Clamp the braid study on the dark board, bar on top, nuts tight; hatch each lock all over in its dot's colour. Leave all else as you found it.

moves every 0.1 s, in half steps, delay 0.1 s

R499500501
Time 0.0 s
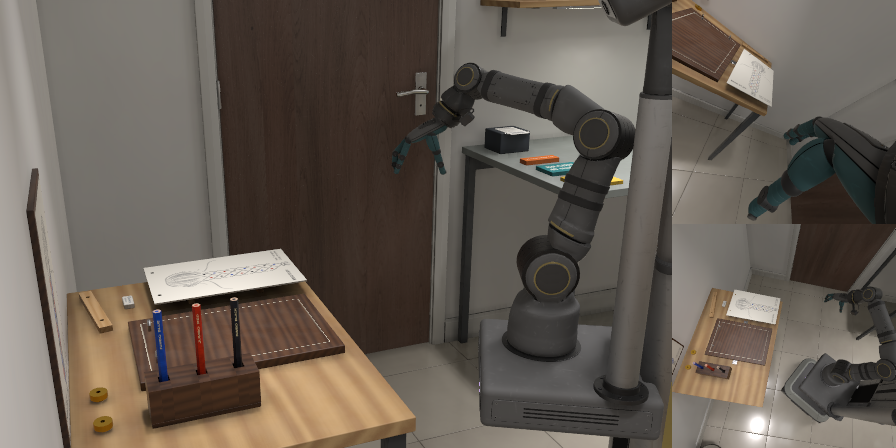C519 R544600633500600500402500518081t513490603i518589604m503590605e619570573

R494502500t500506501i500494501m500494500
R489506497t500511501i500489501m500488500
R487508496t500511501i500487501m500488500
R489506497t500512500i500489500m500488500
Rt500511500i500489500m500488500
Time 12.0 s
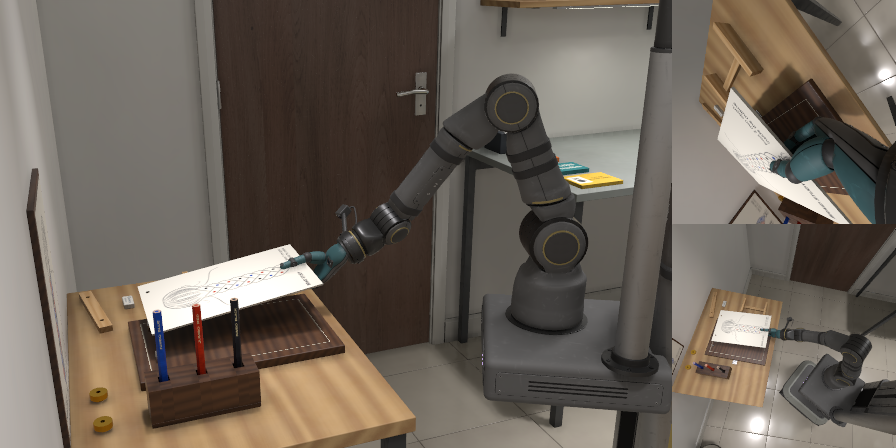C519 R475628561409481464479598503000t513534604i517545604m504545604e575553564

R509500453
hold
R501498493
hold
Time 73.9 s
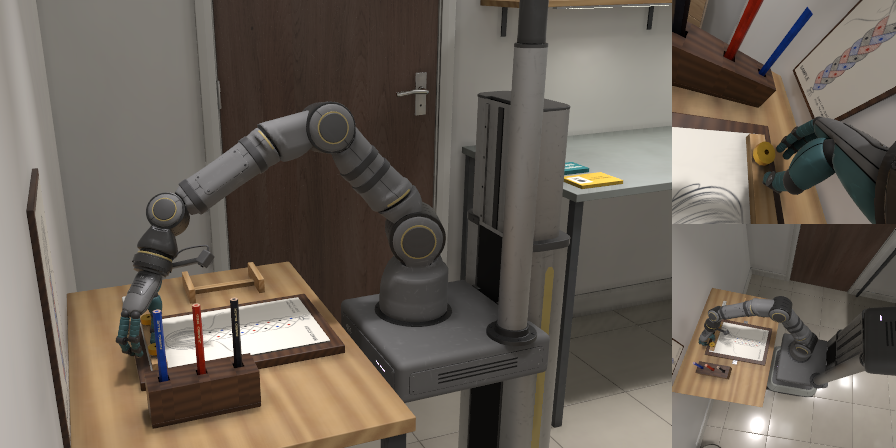C519 R420641516501600500457500409030t513518605i517560606m503560606e495564569

R558500518500488500500
R499500550500488500500
R436500549500488500500
R408500522500488500500
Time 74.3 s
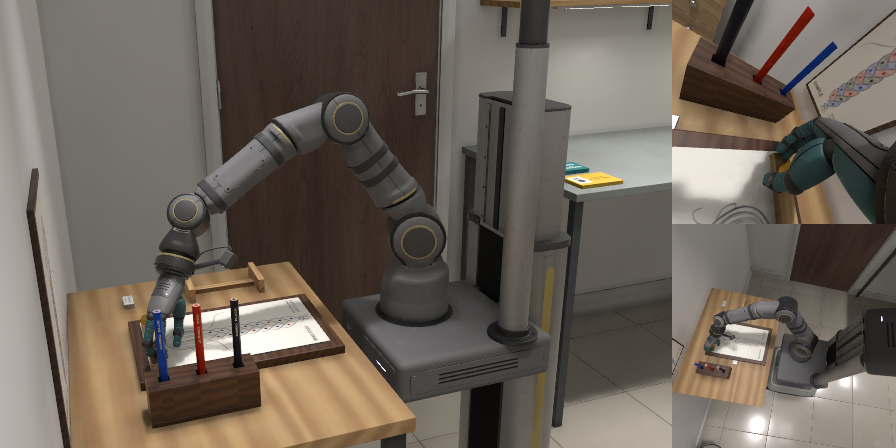C519 R429641516500600500463500407030t513518605i517560606m503560606e500560571

R443502484500490500500
R504502453500490500500
R567500457500490500500
R592498486500488500500
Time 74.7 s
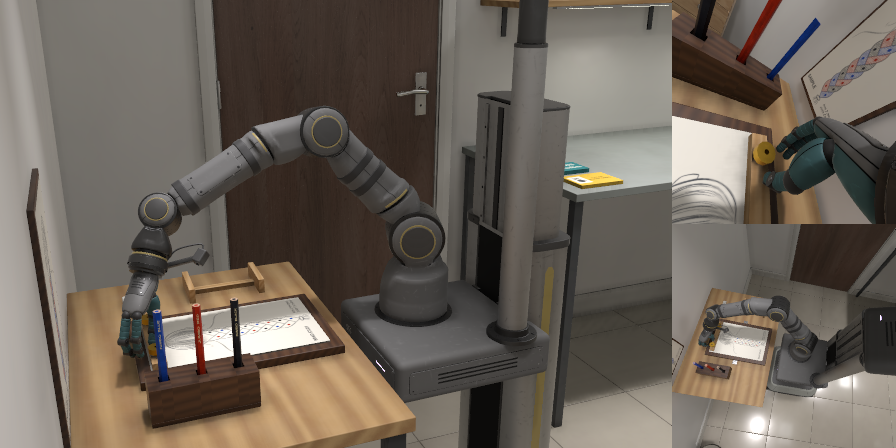C519 R420641516500600500469500405030t513518605i517560606m503560606e492566570

R555498523500488500500
R492500551500488500500
R430500540500488500500
R408502511499488499500
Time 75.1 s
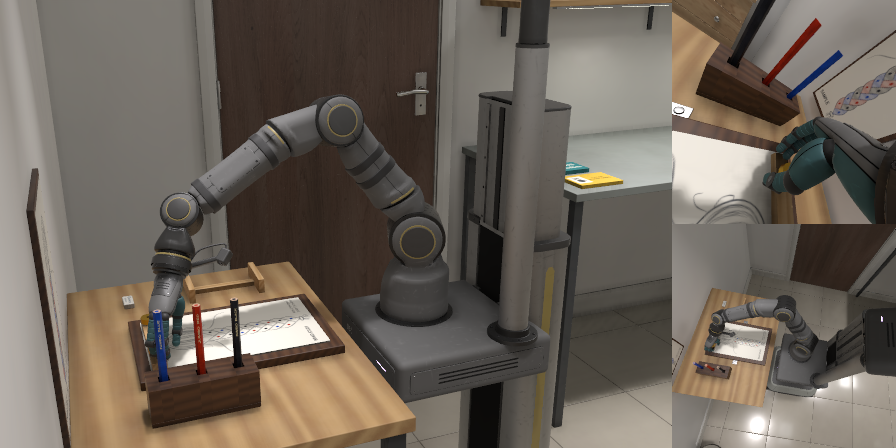C519 R429641516499600500475500403030t513518605i517560606m503560606e497561572

R447502477500490500500
R509502456500490500500
R572500467501490501500
R592498497500488500500
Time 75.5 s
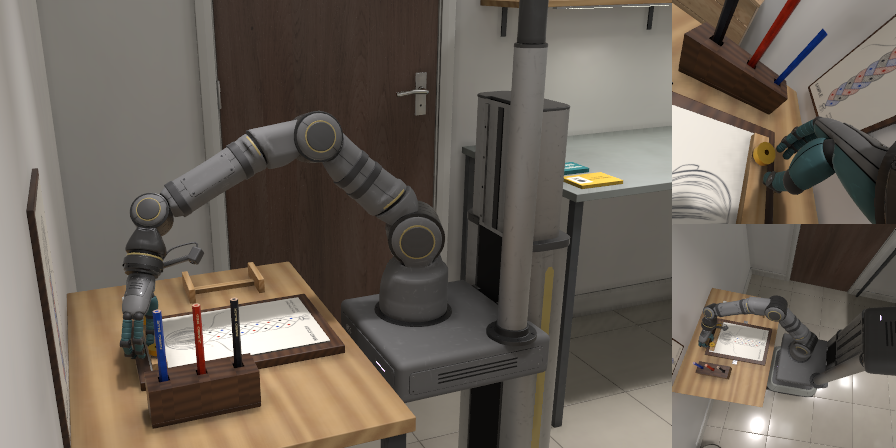C519 R420641515500600500482500402030t513518605i517560606m503560606e489568571

R551500530500488500500
R485500547500488500500
R425500531500488500500
R407500498501488499500
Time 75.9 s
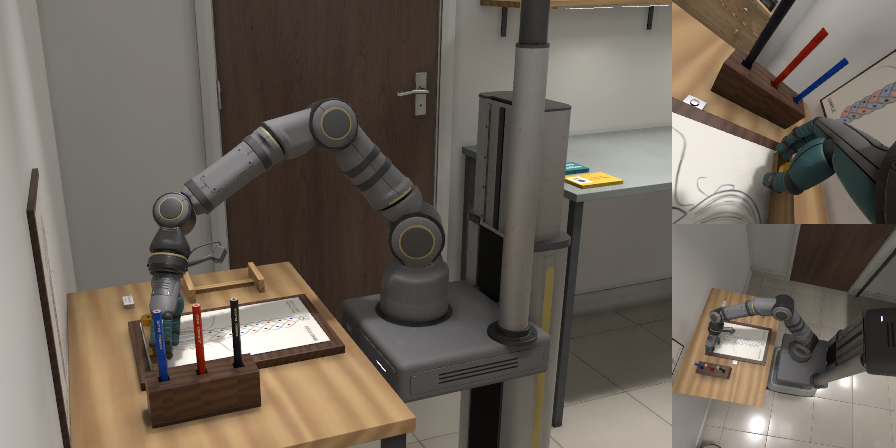C519 R429641517499600500488500401030t513518605i517560606m503560606e495563573

R452502469501490499500
R516502457500490500500
R577500475500490500500e541458495
R592498509499488501500
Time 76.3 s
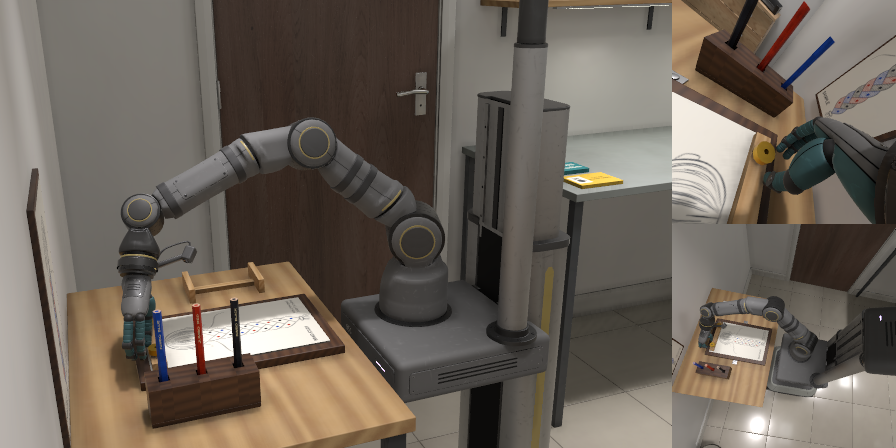C519 R420641515500600500495500400030t513518605i517560606m503560606e487571571

R547500538500488500500
R479500547500488500500
R422500522501490499500
R406500487500490497500
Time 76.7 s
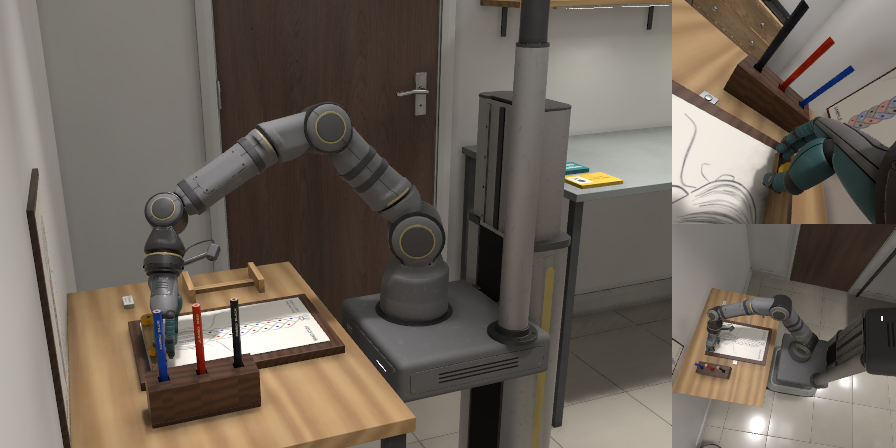C519 R429641517499600500501500400030t513518605i517560606m503560606e492565573

R456502465500490500500
R521502459500490500500
R568500485500488500500
R575498515500488500500
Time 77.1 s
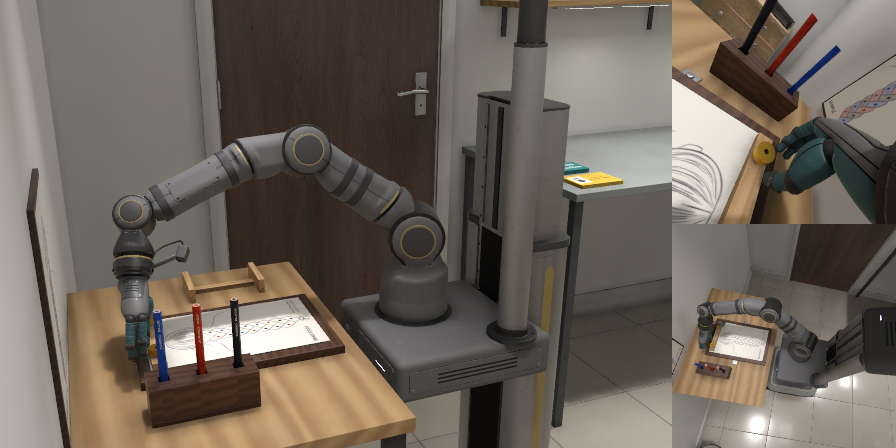C519 R420641514500600500507500400030t513518605i517560606m503560606e485573570

R555500526
hold
hold
R500500503500500500500
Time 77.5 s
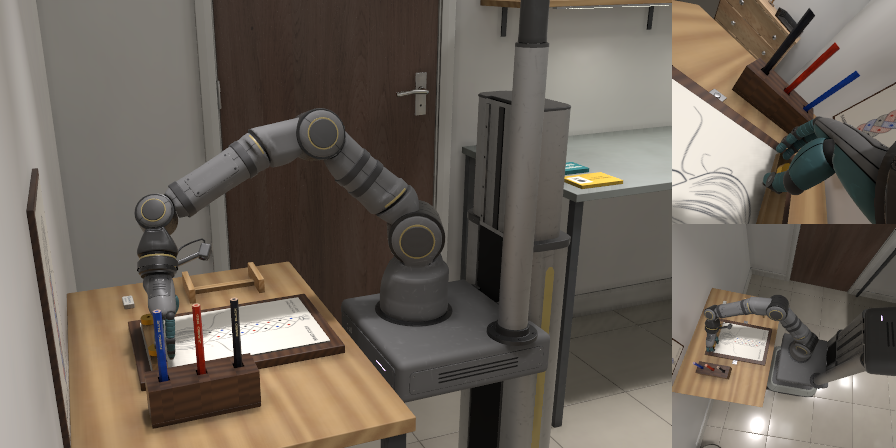C519 R430641516500600500512500401030t513518605i517560606m503560606e490567572

R499498501
hold
R487498510
R465498524500498500500
R438498518500496500500
R416500491500494500500
